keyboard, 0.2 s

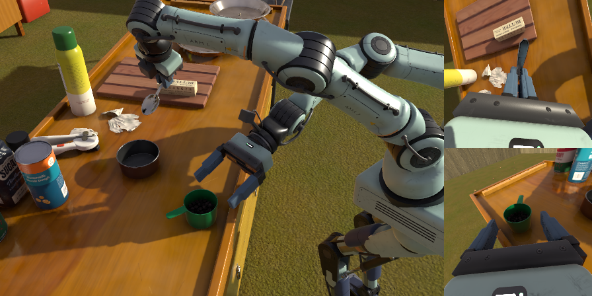R -8 573 547, -69 32 -65, -69 -1 72, 90. L -135 474 807, 0 86 51, 78 32 -53, 10. Camera 1531, 0 65 76, 100 0 0

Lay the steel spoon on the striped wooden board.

R> d11 r2 w19 L> d4 r1 w14 k2 e3 j2 x2
